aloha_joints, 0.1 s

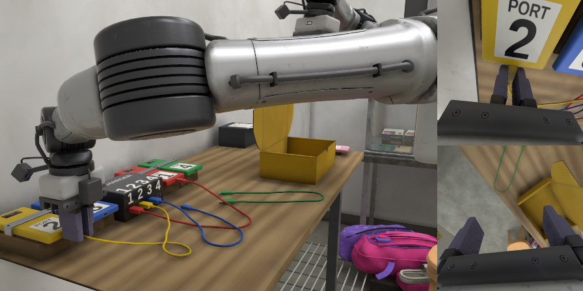R joints 106 51 -74 138 112 -90 28, 329 -157 314, 11 20 -97, 88 -48 0, 94. L joints 87 50 -103 84 90 -75 33, 579 353 49, 0 0 -100, -1 -100 0, 11. Torso joints 288. Base. Camera 83 812 330, 44 -87 -21, -89 -45 -1
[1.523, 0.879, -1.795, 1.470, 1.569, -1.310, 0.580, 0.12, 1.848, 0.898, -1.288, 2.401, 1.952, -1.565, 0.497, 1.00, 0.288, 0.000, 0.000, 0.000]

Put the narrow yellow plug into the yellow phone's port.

[1.522, 0.879, -1.795, 1.470, 1.569, -1.310, 0.579, 0.28, 1.848, 0.898, -1.288, 2.401, 1.952, -1.565, 0.498, 1.00, 0.288, 0.000, 0.000, 0.000]
